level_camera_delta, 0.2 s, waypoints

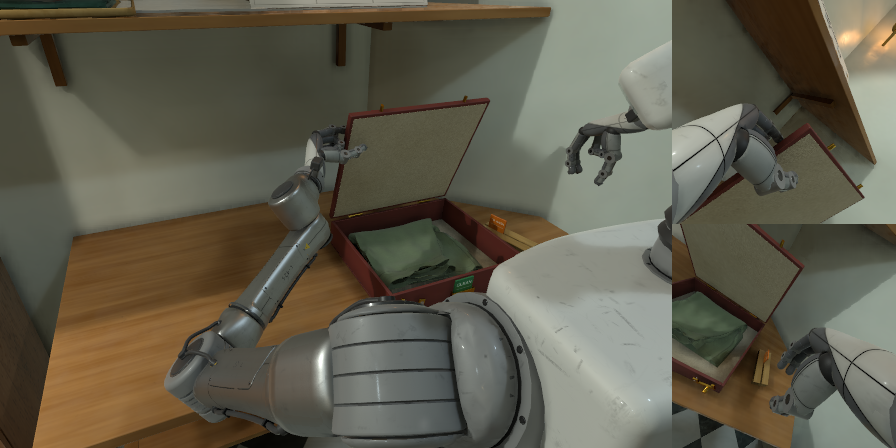R 536 365 823, 0 100 0, -33 0 94, 43, tips 14 21 134, 25 80 135, 7 80 135, -11 43 71. L 45 327 902, 85 -5 52, 50 34 -79, 24, tips 14 -23 134, 17 -79 136, 7 -47 80, -11 -43 72. Base. Camera 659, 1 52 86, 100 -1 0

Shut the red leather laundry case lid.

R500500500500500500501t500500500i500500500m500500500r500500500 L506507485506506505499t500500500i499500500m500500500r500500500
